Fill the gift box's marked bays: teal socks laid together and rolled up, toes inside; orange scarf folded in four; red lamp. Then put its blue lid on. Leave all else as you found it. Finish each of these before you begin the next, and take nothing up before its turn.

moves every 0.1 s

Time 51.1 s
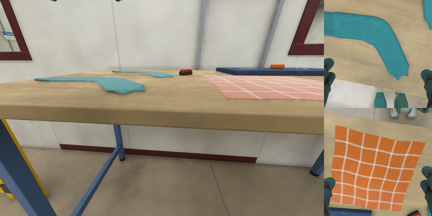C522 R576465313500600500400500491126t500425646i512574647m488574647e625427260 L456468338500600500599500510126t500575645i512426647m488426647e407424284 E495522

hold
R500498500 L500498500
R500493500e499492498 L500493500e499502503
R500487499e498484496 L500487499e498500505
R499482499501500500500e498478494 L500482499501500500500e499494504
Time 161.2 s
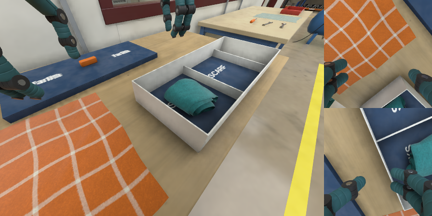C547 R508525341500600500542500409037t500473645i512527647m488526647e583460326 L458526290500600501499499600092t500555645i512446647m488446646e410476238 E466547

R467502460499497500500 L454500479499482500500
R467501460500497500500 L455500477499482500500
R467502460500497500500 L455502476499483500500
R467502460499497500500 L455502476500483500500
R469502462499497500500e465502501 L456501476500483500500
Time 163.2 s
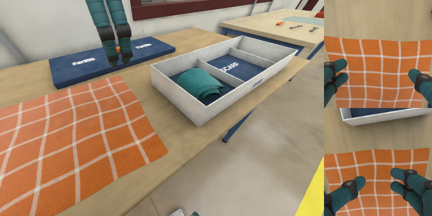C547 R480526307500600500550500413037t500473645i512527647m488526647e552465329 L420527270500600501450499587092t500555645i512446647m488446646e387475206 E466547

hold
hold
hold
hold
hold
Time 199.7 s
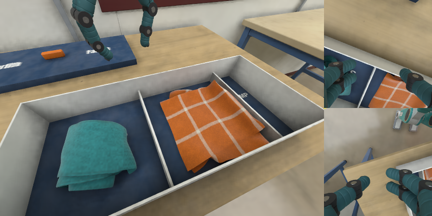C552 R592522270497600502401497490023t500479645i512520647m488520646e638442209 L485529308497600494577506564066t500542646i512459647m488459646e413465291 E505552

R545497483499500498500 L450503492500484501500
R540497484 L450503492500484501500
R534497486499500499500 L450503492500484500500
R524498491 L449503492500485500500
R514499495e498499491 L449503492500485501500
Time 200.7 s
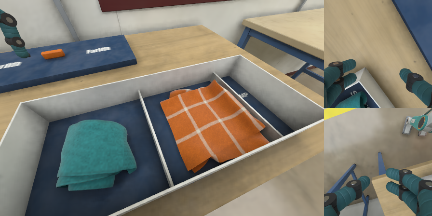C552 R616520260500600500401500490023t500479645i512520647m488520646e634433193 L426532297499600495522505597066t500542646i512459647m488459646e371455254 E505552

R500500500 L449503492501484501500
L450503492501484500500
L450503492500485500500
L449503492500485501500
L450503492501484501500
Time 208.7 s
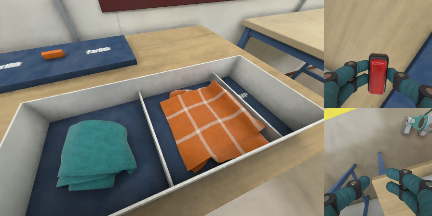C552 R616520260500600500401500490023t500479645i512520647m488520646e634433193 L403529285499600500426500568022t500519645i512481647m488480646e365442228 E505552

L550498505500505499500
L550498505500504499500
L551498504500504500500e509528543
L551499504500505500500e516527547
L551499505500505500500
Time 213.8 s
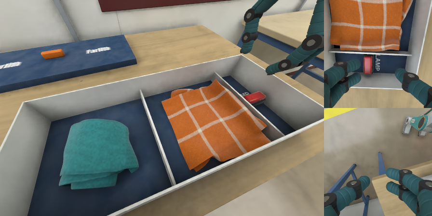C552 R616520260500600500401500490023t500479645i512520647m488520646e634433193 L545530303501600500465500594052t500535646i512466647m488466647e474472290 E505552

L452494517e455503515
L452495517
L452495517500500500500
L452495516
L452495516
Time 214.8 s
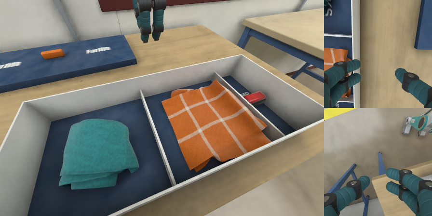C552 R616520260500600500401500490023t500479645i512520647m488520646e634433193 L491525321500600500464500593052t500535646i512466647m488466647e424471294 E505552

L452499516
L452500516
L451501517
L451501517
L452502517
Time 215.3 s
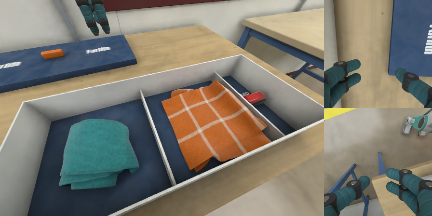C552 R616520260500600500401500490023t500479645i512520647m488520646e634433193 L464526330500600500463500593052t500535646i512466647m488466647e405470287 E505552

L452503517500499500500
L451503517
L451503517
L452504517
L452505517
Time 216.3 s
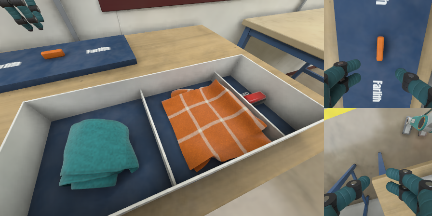C552 R616520260500600500401500490023t500479645i512520647m488520646e634433193 L413530347500600500462500592052t500535646i512466647m488466647e389468277 E505552

L485502505500500500500
L493501502
hold
hold
hold
L500509499t500495500i500506500m500505500
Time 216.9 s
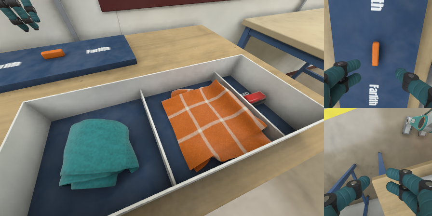C552 R616520260500600500401500490023t500479645i512520647m488520646e634433193 L410530348500600500462500592052t500535646i512466647m488466647e389469277 E505552

L500519497
L499527496t500494500i500506500m500505500
L499531496t500494500i500506500m500505500
L500530497t500494500i500506500m500505500
L500526499t500494500i500506500m500505500
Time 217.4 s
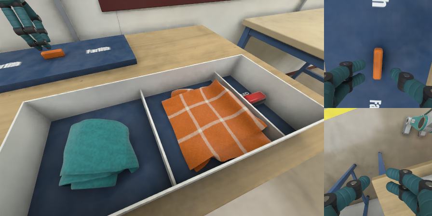C552 R616520260500600500401500490023t500479645i512520647m488520646e634433193 L410544346500600500462500592035t500526646i512474647m488474647e389475276 E505552

L500522500t500494500i500506500m500505500
L500518500t500494500i500506500m500505500
L500510500t500494500i500506500m500505500
Lt500494500i500506500m500505500
Lt500494500i500506500m500505500
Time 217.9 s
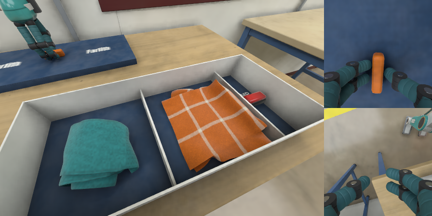C552 R616520260500600500401500490023t500479645i512520647m488520646e634433193 L410552346500600500462500592018t500517646i512483647m488481647e390479276 E505552

Lt500494500i500507500m500506500
Lt500499499i500502499m500506499
Lt500500499m500506500
Lt500491496i500508497m500505498
L500498500t500478491i500517494m500512495
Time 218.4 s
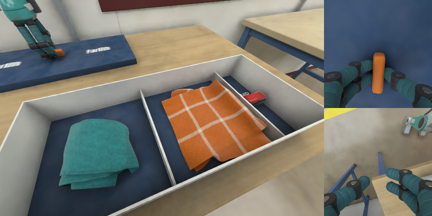C552 R616520260500600500401500490023t500479645i512520647m488520646e634433193 L410552346500600500462500592012t500515646i512486647m488486647e390479276 E505552

L500489500t500469483i500524489m500520490
L500478500t500468481i500526487m500523488
L501470500i500527487
L504465499t500470482
L509459497
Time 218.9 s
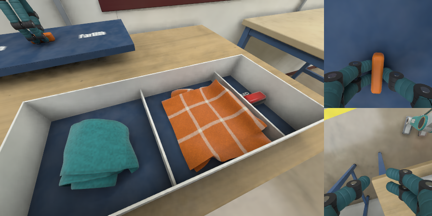C552 R616520260500600500401500490023t500479645i512520647m488520646e634433193 L411537346500600500462500592010t500513645i512486647m488486647e388473275 E505552

L516459494
L528470490500502500500
L540485485500503500500
L545494483499504500500
L546498483499504500500
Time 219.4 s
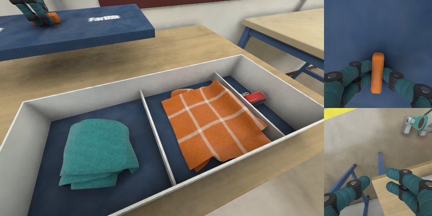C552 R616520260500600500401500490023t500479645i512520647m488520646e634433193 L430526339500600500466500594010t500513645i512486647m488486646e389467276 E505552

L547500483500504500500
L546500483500503500500
L546500483500503499500
L546501483499504499500
L546501483499504500500
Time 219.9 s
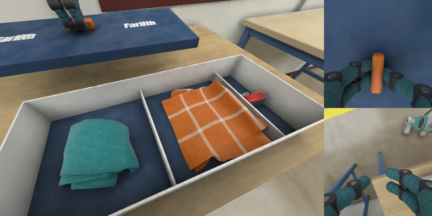C552 R616520260500600500401500490023t500479645i512520647m488520646e634433193 L456527329500600500473500596010t500513645i512486647m488486646e397470283 E505552

L546500483500503500500
L546500483500504500500
L547500483500504500500e529501514
L546499483500503499500e531500513
L546500483500503499500e532502512
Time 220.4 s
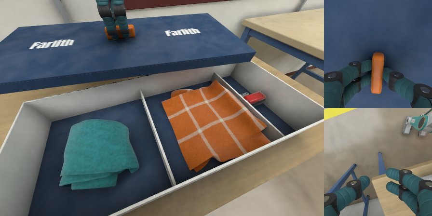C552 R616520260500600500401500490023t500479645i512520647m488520646e634433193 L482527320500600500479500598010t500513645i512486647m488486646e412472290 E505552

L546501483499504500500
L546500483499504500500
L546499483500504499500
L546500483501504499500
L546500483500503500500
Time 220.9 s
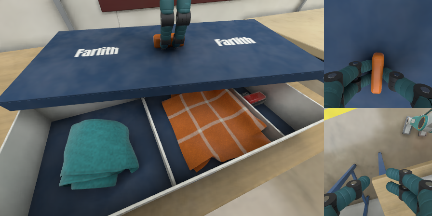C552 R616520260500600500401500490023t500479645i512520647m488520646e634433193 L508527311500600500486500599010t500513645i512486647m488486646e433473296 E505552

L545500483500503500500
L539500485500503500500
L531499489500503500500
L520500492
L511500496
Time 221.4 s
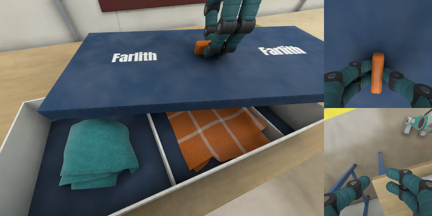C552 R616520260500600500401500490023t500479645i512520647m488520646e634433193 L525527305500600500491500600010t500513645i512486647m488486646e451473296 E505552

L505500498
hold
Lt500471483m500524488
hold
B499499501
B493497510
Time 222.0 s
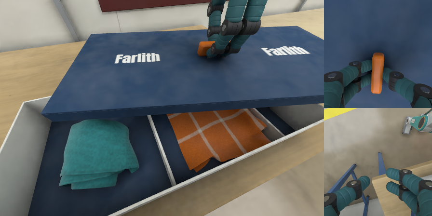C552 R616520260500600500401500490023t500479645i512520647m488520646e634433193 L526528304500600500491500600010t500513645i512486647m488486646e452473295 E505552

L500499500 B481494527
B469490544
B461486555
B458485559
B460486556
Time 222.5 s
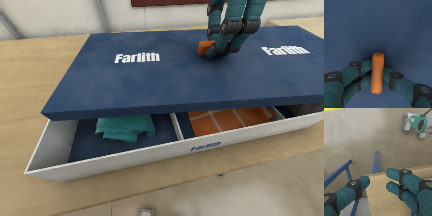C552 R616520260500600500401500490023t500479645i512520647m488520646e634433193 L526527304500600500491500600010t500513645i512486647m488486646e452473296 E505552

B468489545
B480493529
B493497511
hold
hold
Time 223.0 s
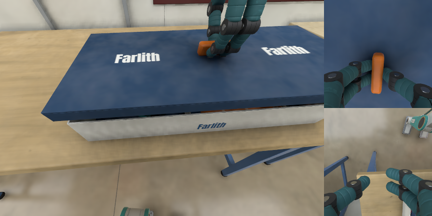C552 R616520260500600500401500490023t500479645i512520647m488520646e634433193 L526527304500600500491500600010t500513645i512486647m488486646e452473296 E505552

hold
hold
hold
hold
hold
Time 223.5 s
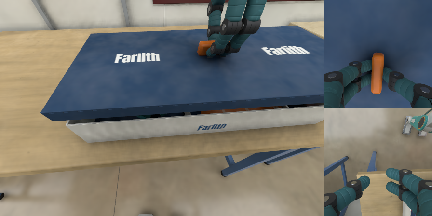C552 R616520260500600500401500490023t500479645i512520647m488520646e634433193 L526527304500600500491500600010t500513645i512486647m488486646e452473296 E505552

hold
hold
E499497
E492485
Lt500471484m500525487 E484469
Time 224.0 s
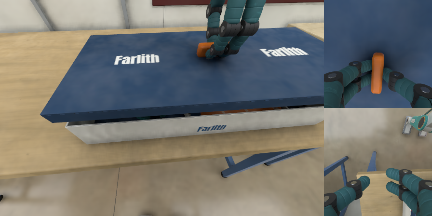C551 R616521261500600500401500489023t500479645i512520647m488520646e634433194 L525528304500600500490500599010t500513645i512486647m488486646e452473295 E504551

E480463
E485472
hold
hold
hold
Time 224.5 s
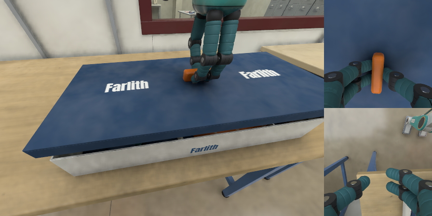C543 R613523268500600500402500482023t500479645i512520647m488520646e637436202 L520530305500600500483500598010t500513645i512486647m488486646e447476290 E500543

hold
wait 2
L506501496503500503500
L512503492506499506500
L509507494
L503510499501500502500
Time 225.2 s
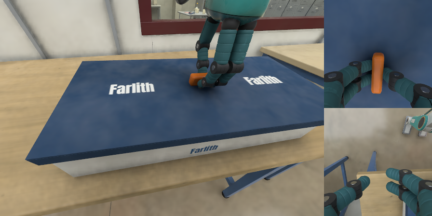C543 R613523268500600500402500482023t500479645i512520647m488520646e637436203 L523532303494600505482494598010t500513645i512486647m488486646e452475290 E500543

L498509502
L496505503
L492502505
L489501507
L488500508
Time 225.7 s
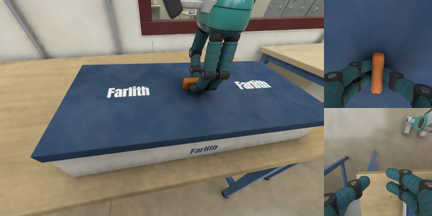C543 R613523268500600500402500482023t500479645i512520647m488520646e637436203 L520535305494600505482494598010t500513645i512486647m488486646e450476290 E500543

L490501507
L493505506499500499500
L496509504497499498500
L498511502496500497500
L499511502496500496500
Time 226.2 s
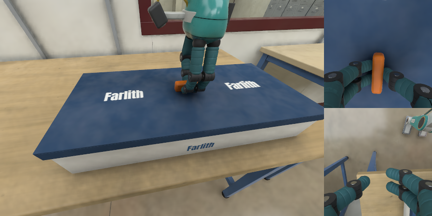C543 R613523268500600500402500482023t500479645i512520647m488520646e637436202 L516539307497600501482499598010t500513645i512487647m488486646e446479289 E500543

L500510501496500497500
L501507500497500498500
L502505500
L501504499
hold
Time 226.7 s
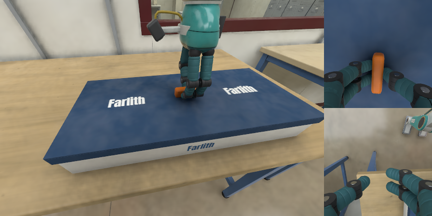C543 R613523268500600500402500482023t500479645i512520647m488520646e637436203 L517543308500600497482503598010t500513645i512487647m488486646e445482289 E500543

hold
L500502500t500477489i500520491m500519491
L500501500t500492497i500507498m500507498
Lt500501500i500499500m500499500
L500500500t500502500i500498500m500498500
L500492500t500503500i500497500m500497500
L500482499t500504500i500496500m500496500
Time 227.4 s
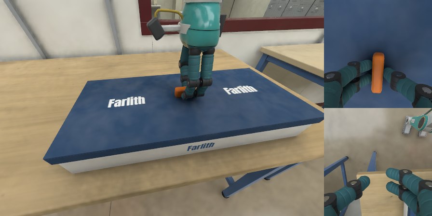C543 R613523268500600500402500482023t500479645i512520647m488520646e637436203 L517541308500600496482504598016t500516646i512484647m488484647e445481289 E500543

L500475499t500512500i500489500m500489500
L499474498t500517500i500484499m500484500
L499470495m500487500
L499465493
L499462490
